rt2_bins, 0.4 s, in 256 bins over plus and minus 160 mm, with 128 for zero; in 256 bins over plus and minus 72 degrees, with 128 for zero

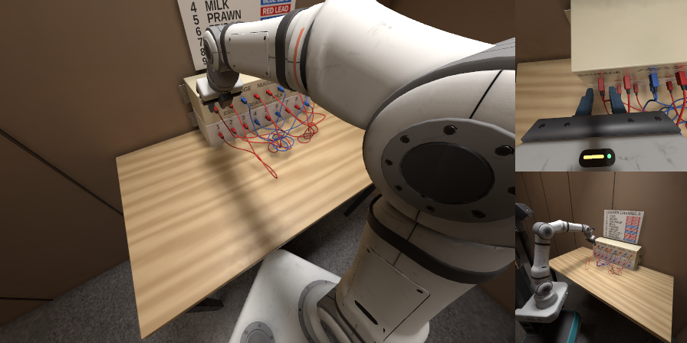R 385 516 193, 29 48 -83, 84 -54 -1, 29. Base. Head 26 52. Camera -8 183 491, 56 27 -78, 43 -90 0

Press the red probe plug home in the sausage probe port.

0 133 135 119 129 128 127 188 128 128 128 128 128
